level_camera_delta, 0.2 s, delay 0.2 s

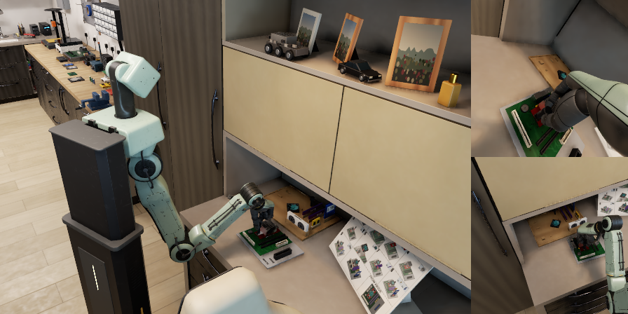R 109 1059 1363, 0 100 0, 50 0 87, 7, tips 18 37 149, 23 72 150, 8 54 84, -13 51 75. Base. Camera 1148, 0 47 88, 100 -1 0

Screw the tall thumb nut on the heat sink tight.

R499500500500500500507t499495499i501505500m500500499r500500500 B500500500
